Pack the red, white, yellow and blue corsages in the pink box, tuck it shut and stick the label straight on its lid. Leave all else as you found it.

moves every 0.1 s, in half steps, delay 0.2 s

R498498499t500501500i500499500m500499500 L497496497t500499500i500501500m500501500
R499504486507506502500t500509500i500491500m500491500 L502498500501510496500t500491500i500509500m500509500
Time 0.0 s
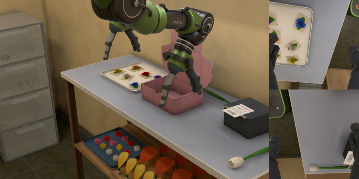C523 R531627539500600500579500561126t500425646i512574647m488574647e489541491 L482617627500600500421500439126t500575645i512426647m488426647e435528584

R499514469514514509500t500512500i500488500m500488500 L512498505504524489500t500488500i500512500m500512500
R499520453524522513500t500511499i500489499m500489499 L520500507504536483500t500489500i500511500m500511500
R500522447530528513500t500510499i500490499m500490499 L525498508504544481500t500489500i500511500m500511500
R499518445532530513500t500511500i500489500m500489500 L525496508504546483500t500489500i500511500m500511500
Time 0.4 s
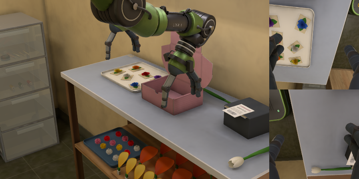C523 R531628537498600504582500557111t500435646i512563647m488563647e488542488 L483617627503600500417503445112t500565646i512436647m488436647e435529584

R497514445532530513500t500512500i500488500m500488500 L521496509506548484500t500489500i500511500m500511500
R496506448533530511500t500512500i500488500m500488500 L519494510507550486500t500489500i500511500m500511500
R494502450533528511500t500512500i500488500m500488500 L516494508505550486500t500489500i500511500m500511500
R491496453535528508500t500512500i500488500m500488500 L514492509505550488500t500489500i500511500m500511500
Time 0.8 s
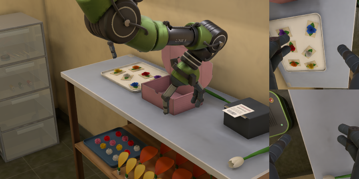C523 R531631529492597522590497543084t500449645i512550647m488550647e485548477 L487617629513599501406513468086t500552646i512449647m488449647e434531582

R491492453534528506500t500512500i500488500m500488500 L512492505506550490500t500489500i500511500m500511500
R489486455534530506500t500512500i500488500m500488500 L509490504506552492500t500489500i500512500m500512500
R489480455534530504500t500505500i500497500m500497500 L507488504507552494500t500488500i500512500m500512500
R488474458534530504500t500510498i500492499m500492499 L503488505507552496500t500495499i500504499m500504499
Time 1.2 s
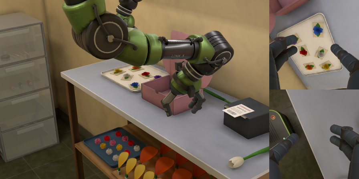C523 R530631522493591541596495528055t500463646i512536647m488536647e478553466 L490616631519598499402519496059t500539646i512462647m488462647e433534579

R488468458535528502500t500504500i500496500m500496500 L501488504508552498500t500483495i500513497m500513497
R486462460535528500500t500504500i500495500m500495500 L497486505506550501500t500495499i500504499m500504499
R486458460534528498500t500508499i500494499m500494499 L495486505507550502500t500486496i500511498m500511498
R484452461534530498500t500520494i500485496m500485496 L493484506507550504500t500505502i500498501m500498501
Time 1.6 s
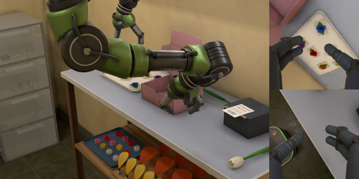C523 R528626515499581558599493510040t500472645i512529646m488529646e469557457 L491615632521598496405521525033t500524644i512474645m488474645e431536577

R485448462534530496500t500504499i500496499m500496499 L491484506508550506500
R485442462536530496500t500492502i500504501m500504501 L489482507508550508500
R485438462535528494500 L485482508509550510500i500498501m500498501
R485432462535528492500t500493502i500505502m500505502 L484480510511550512500
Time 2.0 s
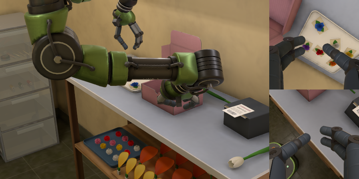C523 R526619510511569572599492492020t500482643i512520644m488520644e457559452 L490612633517598495416517551034t500526645i512475646m488475646e429539574

R483428463535528490500i500502501m500502501 L482478510512550514500
R483424465535530490500 L480478509510548516500
R481420465532530488500 L478476511510548518500
R485432471527524492500 L482480510510538516500
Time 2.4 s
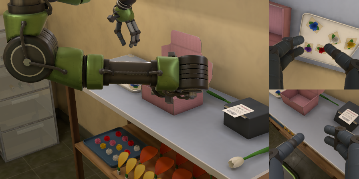C523 R525607504526553581596490475037t500473645i512526647m488526647e444559450 L488609634509600496432509573037t500528645i512474647m488474647e427541572

R490456482517514494500 L487486507
hold
hold
hold
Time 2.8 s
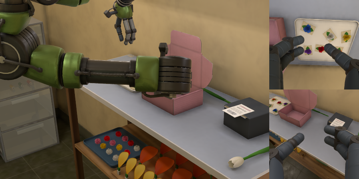C523 R523597500538540583592490462037t500473645i512526647m488526647e433557452 L485607636500600500447500585037t500528645i512474647m488474647e425543569

hold
hold
hold
R495498497 L495498497
R495498497 L495498497
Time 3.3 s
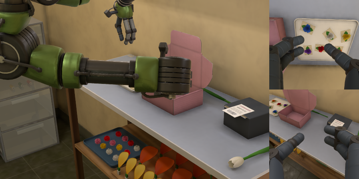C523 R523597500539540583592490462037t500473645i512526647m488526647e433557452 L485606636500600500448500585037t500528645i512474647m488474647e425543569

L495498497
hold
hold
hold
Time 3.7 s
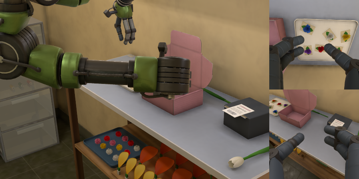C523 R523597500539540583592490462037t500473645i512526647m488526647e432557452 L485606636500600500448500585037t500528645i512474647m488474647e425543569

R498504499 L498502499
R498514499e500516500 L498514499e502514501
R498532499e500532500 L498530499e502532501
R498548499e502548500 L498548499e502546501
R498564499e502554500 L500562498e502552501
R498566500e504556499 L500566498e503554503
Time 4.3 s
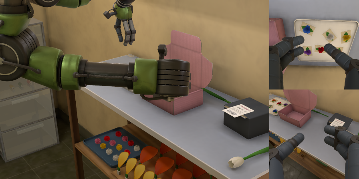C523 R522599499539540583592490462037t500473645i512526647m488526647e432559452 L485608636500600500448500585037t500528645i512474647m488474647e425545569

R500562500e502558500 L500562498e502554501
R500556498e502558500 L498554500e502556501
R500554498e500558500 L498554499e500556502
R498556499e500558500 L498554499e500556502
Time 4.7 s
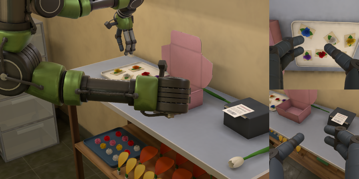C523 R522609500539540583592490462037t500473645i512526647m488526647e433568452 L485619636500600500448500585037t500528645i512474647m488474647e425554569

R498554499e500556500 L498554499e500556502
R498554499e500556500 L498554499e502554501
R498552499e500556500 L498552500e502554501
R498544499e498556500 L498542499e500556502
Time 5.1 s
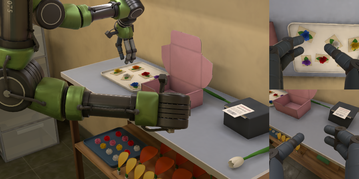C523 R522618499539540583592490462037t500473645i512526647m488526647e433577452 L485628636500600500448500585037t500528645i512474647m488474647e425563569

R498528500e498542500 L498528499e500542502
L500512498
hold
hold
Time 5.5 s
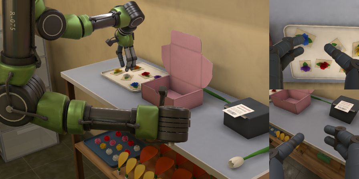C523 R522626499539540583592490462037t500473645i512526647m488526647e432586452 L485635636500600500448500585037t500528645i512474647m488474647e425572569

R500500498
R500500498
hold
B502501500
B510505499
B522511497
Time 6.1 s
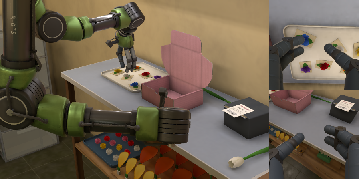C523 R522626500539540583592490462037t500473645i512526647m488526647e432587452 L485636636500600500448500585037t500528645i512474647m488474647e425573569

B535518494
B544522493
B548524493
B545522494
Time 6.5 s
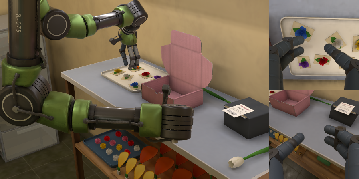C523 R526626505539539583592490461037t500473645i512526647m488526647e436587460 L490635642500600501448499586037t500528645i512474647m488474647e430573577

B537518494
B525512496
hold
hold
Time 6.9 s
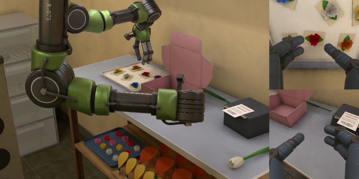C523 R537627524541540582591490460037t500473645i512526647m488526647e445587478 L503637661500600500450500587037t500528645i512474647m488474647e441573595

hold
hold
hold
hold
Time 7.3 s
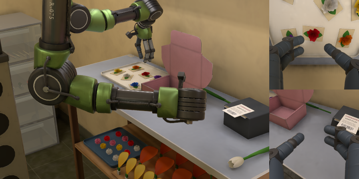C523 R537626524541539582591490459037t500473645i512526647m488526647e446586480 L504635662500600501450500587037t500528645i512474647m488474647e442573597

hold
hold
hold
hold
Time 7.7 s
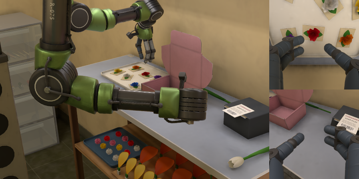C523 R538627525541540582591490459037t500473645i512526647m488526647e446587480 L505636663500600500450500587037t500528645i512474647m488474647e442573597

L498498499
hold
hold
L500522498
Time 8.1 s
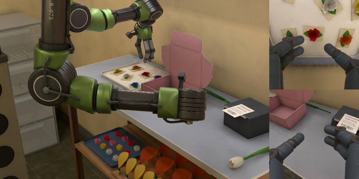C523 R537626525541540582591490459037t500473645i512526647m488526647e446587480 L504636662500600500450500587037t500528645i512474647m488474647e442573597

L501542498
L503562495500502500500
L503566497
L503562497
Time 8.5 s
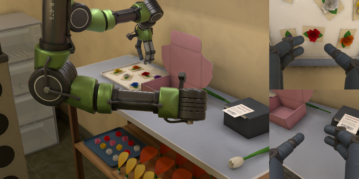C523 R538626525541540582591490459037t500473645i512526647m488526647e446587480 L504639662500600500450500587037t500528645i512474647m488474647e442573598

L501556498
L501544498
L500534498
L500520498
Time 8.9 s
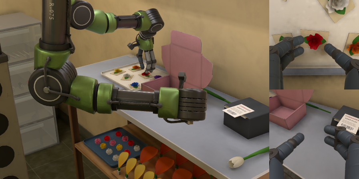C523 R538626525541540582591490459037t500473645i512526647m488526647e446587480 L505649662500600500451500587037t500528645i512474647m488474647e445571599

L498510499
hold
Lt500496500i500504500m500504500
Li500505500m500505500
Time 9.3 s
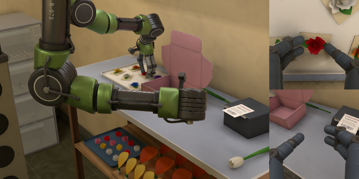C523 R537626525541540582591490459037t500473645i512526647m488526647e446587480 L505653662500600500451500587037t500528645i512474646m488474646e447569600

Lt500495500
Lt500501500i500505500m500505500
Li500499500m500504500
Lm500505500
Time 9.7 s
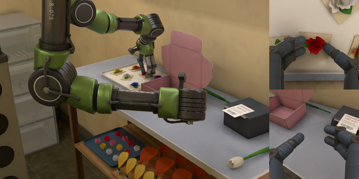C523 R538626525541540582591490459037t500473645i512526647m488526647e446587480 L506653662500600500451500587031t500525645i512477646m488478646e447569600

Li500499500
Lm500504500
L496504499498500500500m500504500
Lm500504500
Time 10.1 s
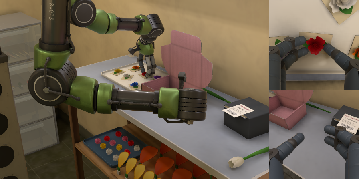C523 R538626525541540582591490459037t500473645i512526647m488526647e446587480 L506653662500600500451500587029t500526645i512477646m488483646e447569600

Lt500499500m500499500
Lt500496499i500503499m500501499
Lt500495499i500504499m500502499
Lm500503499
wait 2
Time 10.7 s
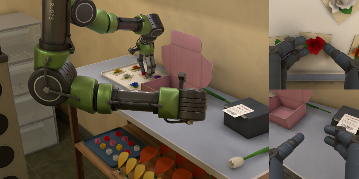C523 R538626525541540582591490459037t500473645i512526647m488526647e446587480 L505653662500600500451500587027t500525645i512477646m488485646e447569600

L497488497
L497470497
L500440492500500498500
L502416481t500498500i500502500m500502500
L506400455501498494500
L510394432502496489500t500497500
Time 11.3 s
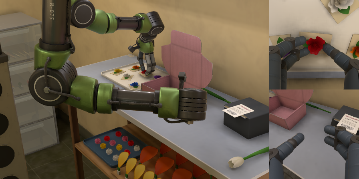C523 R538627525541540582591490459037t500473645i512526647m488526647e446587480 L506650662500600500451500587027t500525645i512477646m488485646e445570599

L516406406501496487500t500496499i500504499m500504499
L519424389501494485500t500495499
L522450376501494485500
L524470369501494485500i500504499m500504499
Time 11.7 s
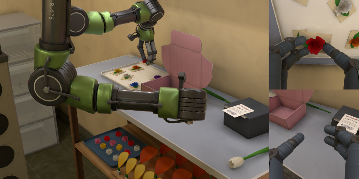C523 R537626525541540582591490459037t500473645i512526647m488526647e446587480 L507634653505600501450502586027t500525645i512477646m488485646e440576592

L525488362501494485500
L526496358500494484500
L527502356500494484500
L527502354500494484500t500496499
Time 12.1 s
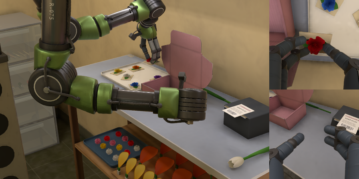C523 R538626525541540582591490459037t500473645i512526647m488526647e446587480 L512627633513599502447505585026t500525645i512477646m488485646e435580583

L527504354501494485500
L527504354501494485500
L529504353500496484500t500495499
L527504362501496485500t500497499i500503499m500503499
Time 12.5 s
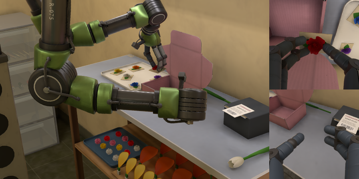C523 R538626525541540582591490459037t500473645i512526647m488526647e446587480 L516628609522598504445509583026t500525645i512478646m488485646e430583574

L517502399500496490500
L507500445499498494500t500496499i500504499m500504499
Lt500496499i500503500m500503499
Lt500497499
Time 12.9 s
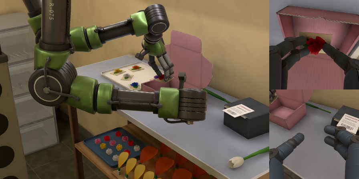C523 R538626525541540582591490459037t500473645i512526647m488526647e446587480 L521628588529596505444512582026t500525645i512478646m488485646e429584568

hold
hold
L498498499
L502502501
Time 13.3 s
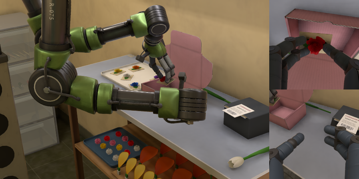C523 R538627525541540582591490459037t500473645i512526647m488526647e446587480 L521628585530595505444514581027t500525645i512478647m488485646e429584568

L522516513497500505500
L545534526492502510500
L564546536489502515500
L569552541489502515500
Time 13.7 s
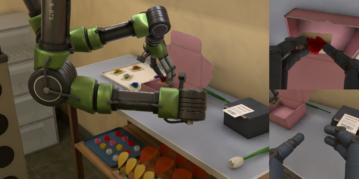C523 R538626525541540582591490459037t500473645i512526647m488526647e446587480 L523630586529596504443514581027t500525645i512478647m488485646e430583568

L562558535491502513500t500496499
L549562525492500510500t500495499i500504499m500504499
L532566513495500505500
L518566506
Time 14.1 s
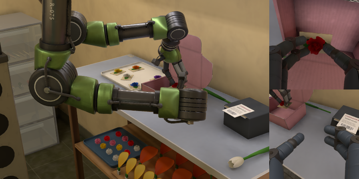C523 R538627525541540582591490459037t500473645i512526647m488526647e446587480 L534639592521598498443514581026t500525645i512478647m488485646e444577571

L507558502
L502546501t500497499i500503499m500503499
L500528500t500499500i500501500m500501500
Lt500501500i500499500m500499500
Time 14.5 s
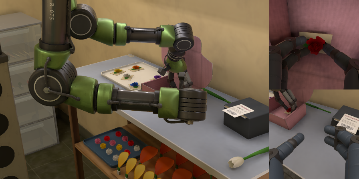C523 R538626525541540582591490459037t500473645i512526647m488526647e446587480 L537649593519598496443514581026t500525645i512478647m488485647e453572573

Lt500502500i500498500m500498500
Lt500504500i500496500m500497500
Lm500497500
Lt500501500m500492500
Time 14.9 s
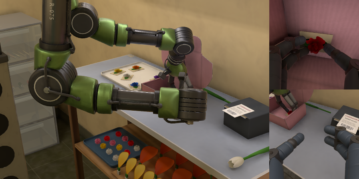C523 R538627525541540582591490459037t500473645i512526647m488526647e446587480 L537652593519598496443514581030t500527645i512476647m488484647e454571573

Lt500499500m500491500
hold
hold
hold
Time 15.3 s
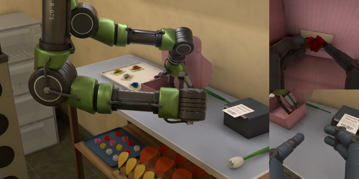C523 R538627525541540582591490459037t500473645i512526647m488526647e446587480 L537652593519598496443514581036t500528645i512473647m488476647e454571573

hold
hold
L499500502
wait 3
L498498500
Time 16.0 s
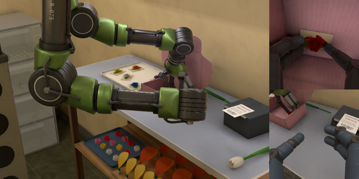C523 R538627525541540582591490459037t500473645i512526647m488526647e446587480 L538652593519598496443514581037t500528645i512473647m488473647e454571573

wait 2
L496478501
L492456502
L481428505
L464412513
L439410527
